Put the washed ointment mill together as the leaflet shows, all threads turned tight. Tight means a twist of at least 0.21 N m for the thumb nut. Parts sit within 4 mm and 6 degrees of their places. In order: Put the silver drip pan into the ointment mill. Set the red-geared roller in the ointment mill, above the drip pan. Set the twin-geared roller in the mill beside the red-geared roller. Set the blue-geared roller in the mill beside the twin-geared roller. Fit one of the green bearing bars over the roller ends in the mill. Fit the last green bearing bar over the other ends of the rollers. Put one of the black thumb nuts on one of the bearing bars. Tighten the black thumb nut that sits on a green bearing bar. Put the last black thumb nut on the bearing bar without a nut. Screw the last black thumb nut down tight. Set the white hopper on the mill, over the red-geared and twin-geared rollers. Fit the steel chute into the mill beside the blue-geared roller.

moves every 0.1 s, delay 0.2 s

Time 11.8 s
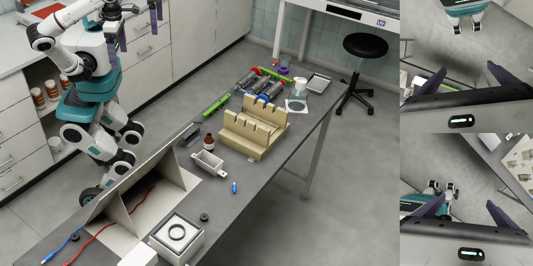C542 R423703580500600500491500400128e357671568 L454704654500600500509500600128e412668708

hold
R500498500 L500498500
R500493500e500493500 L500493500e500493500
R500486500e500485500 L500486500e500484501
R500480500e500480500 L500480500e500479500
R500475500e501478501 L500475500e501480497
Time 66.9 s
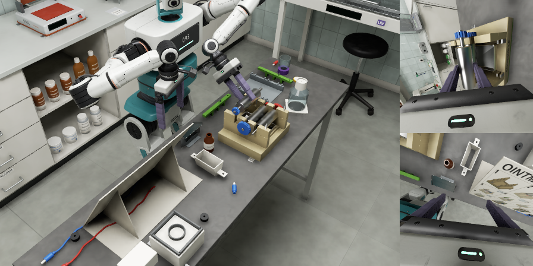C542 R474729525500600500457500410128e407690508 L551742564560565453449576540043e558662642

hold
L500500500499499499500
L499502500
L498503500500499499500
L498503501
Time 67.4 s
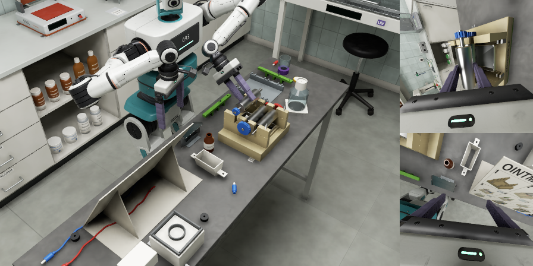C542 R474729525500600500457500410128e406690508 L551743564560564453449577540043e558663642

L499504501500500499500
L499504500
L499504500
L500504500
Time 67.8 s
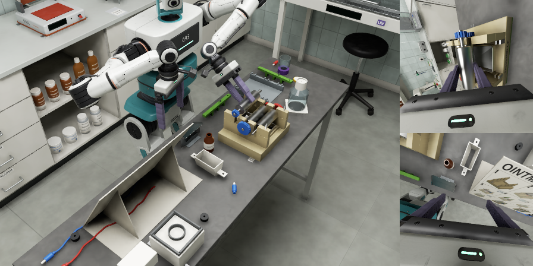C542 R474729525500600500457500410128e406690508 L551745564561564453450577540043e557664640

L500505500
L500505500
L499504501
L499504501
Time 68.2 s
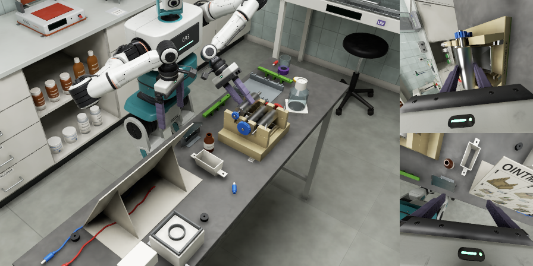C542 R474729525500600500457500410128e406690508 L551747564561564453450577540043e558665638

L499504500
L500504500
L500504500
L500504500
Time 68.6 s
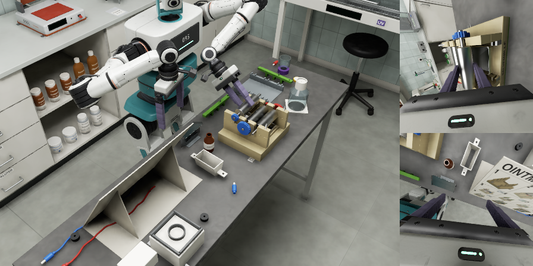C542 R474729525500600500457500410128e406690508 L551750564561564453450577540043e558667637

L500504500
L500505501
L500505501
L499504500
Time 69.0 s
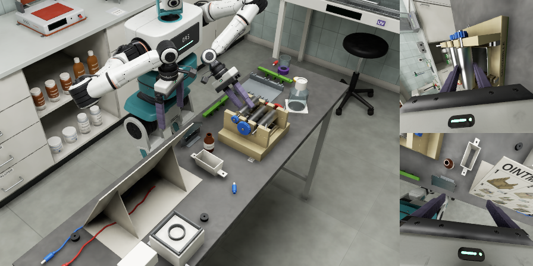C542 R474729525500600500457500410128e406690508 L551752564561564453450577540043e558668637

L499504500
L499504500
L500504500
L500504500
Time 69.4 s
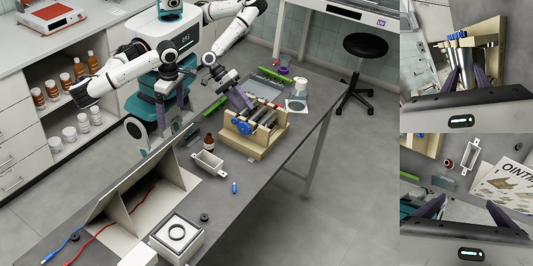C542 R474729525500600500457500410128e406690508 L551755564561564453450577540043e558670635

L500504501
L500504501e498500498
L499503500
L499502500
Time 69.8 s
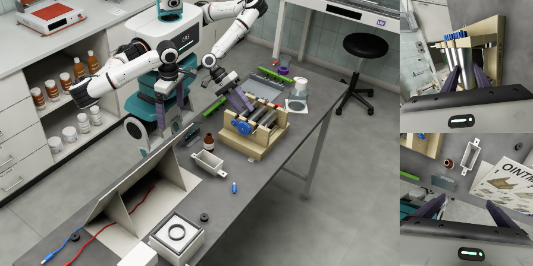C542 R474729525500600500457500410128e406690508 L551757564561564453450577540043e558671634

L500502500
L500501501
hold
hold
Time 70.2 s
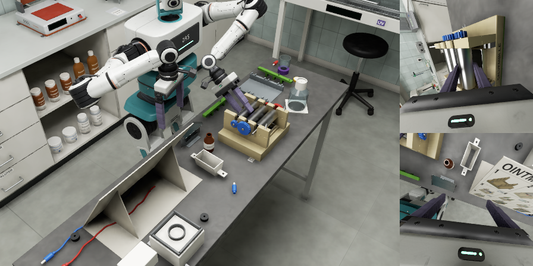C542 R474729525500600500457500410128e407690508 L551758564561563453450577539043e558672634

L500499500500500500500
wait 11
L500500500500500500510
hold
hold
hold
hold
hold
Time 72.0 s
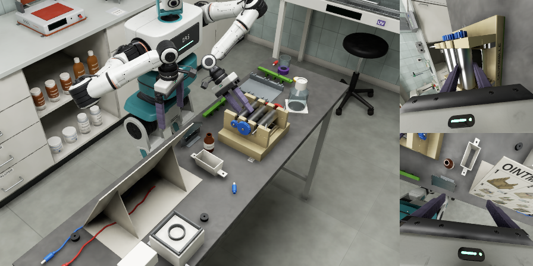C542 R474729525500600500457500410128e407690508 L551758563561564453450577539048e558672634

hold
hold
hold
hold
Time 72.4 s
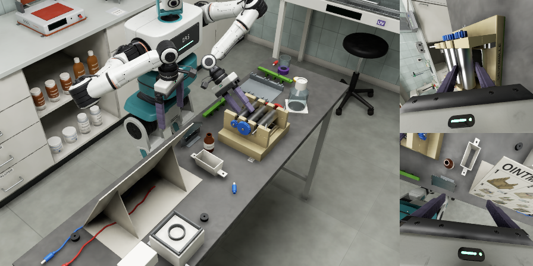C542 R474729525500600500457500410128e407690508 L551758563561564453450577539053e558672634

hold
L495496504
R501500501500501500460 L491490508501500500500
R504502507500503500460 L489478509
R508504514500505500460 L491466508
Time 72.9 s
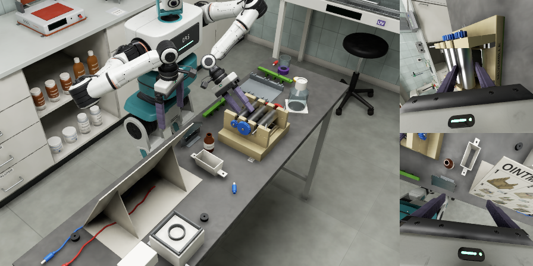C542 R474729525500600500457500410128e407690508 L550757564561564453450577539053e557671634

R514508525499511500460 L500462507500499501500
R520511534500517500460 L512465509501498504500
R524512540500522500460 L526475515502497509500
R526513542500527500460e540482498 L537486522503495514500e523498556
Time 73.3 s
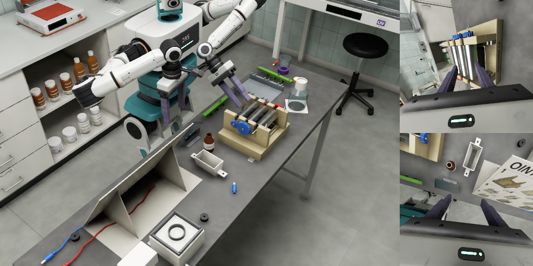C542 R478731531500600500448500414088e411688507 L547744568561564454449577540053e557664640

R526513542501529500462e542480502 L542495526505492517500
R524512541501530499500 L542499526506491519500
R523512540501532499500 L541502526507490520500
R523513539501532499500 L540503526507489520500
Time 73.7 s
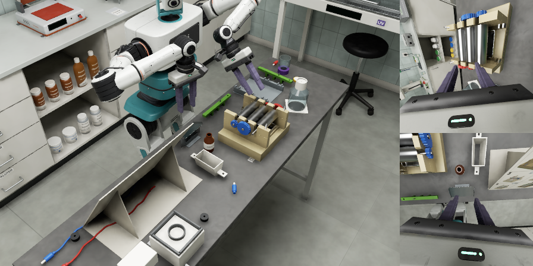C542 R489737549499600499420499440048e429681506 L562737576551577462433563539053e566662662

R524512538500532499500 L539503527508488520500
R524512538500532499500e545484519 L539503527509488519500
R524512539501532499500e543484523 L539502527510488518500
R524512540501531499500e542487526 L540501526510488517500
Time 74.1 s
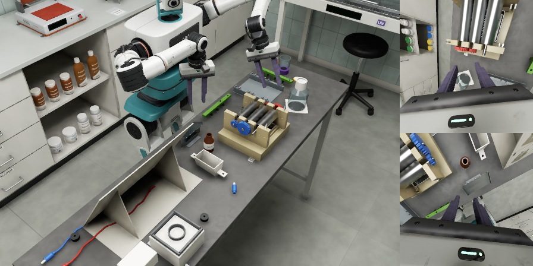C542 R499742566499600499401499483042e449674510 L579738588529593478412535531053e572669676

R525512540501530499500e542490529 L538501524509490513500
R526513541501529499500e541492532 L535501522507493510500
R526513542501527499500 L526500516505495506500
R524512540500523499500 L517500511503497502500
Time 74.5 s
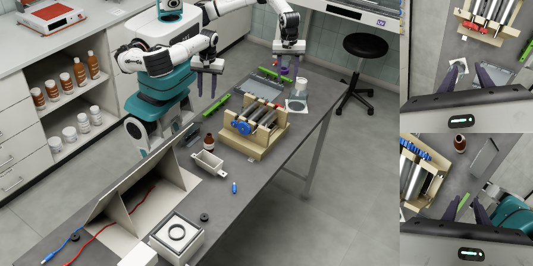C542 R509748583499600499404500529042e469668522 L596739599506600495402507518053e574674675

R519511531500516499500 L509500505502498500500
R514511522501510499500
R508510511501505499500
R503509504
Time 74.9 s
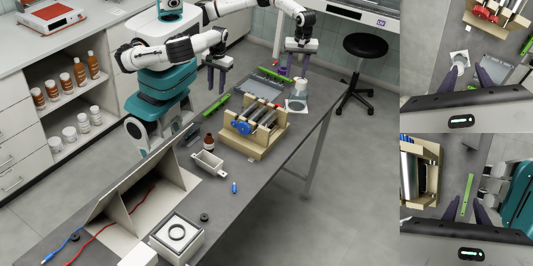C542 R519754600499600499419500559042e485667537 L605739604500600500401500513053e575676672

R501506501
R500503500
hold
hold
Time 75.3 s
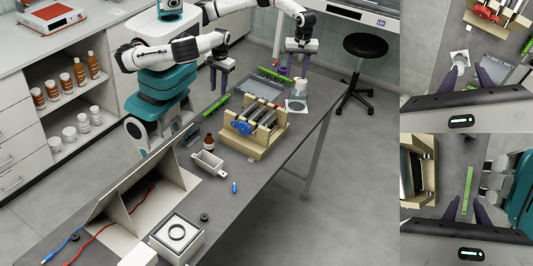C542 R522757603500600499422500562042e488669540 L605739604500600501401500513053e575676672

hold
hold
hold
L501500500
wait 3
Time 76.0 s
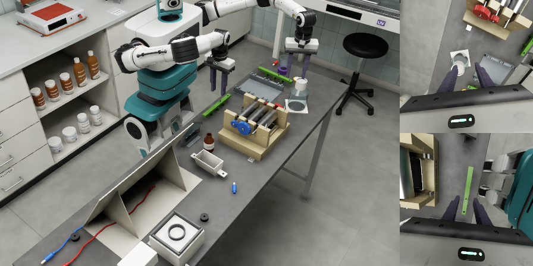C542 R522758603500600499422500562042e488669539 L605739604500600501401500513053e575676672

R500507500
R499515500
R498525499
R498532499501501500500
